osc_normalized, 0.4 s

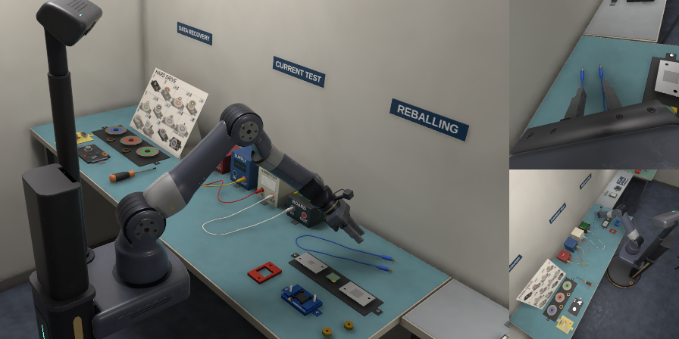R 667 -274 95, 43 -64 -64, -81 -58 2, 34. Base. Camera -516 -1078 1018, 59 66 -46, 76 -64 6

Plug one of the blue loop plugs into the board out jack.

[0.094, -0.274, -0.139, 0.015, -0.026, -0.135, 0.38, 0.000, 0.000, 0.000]
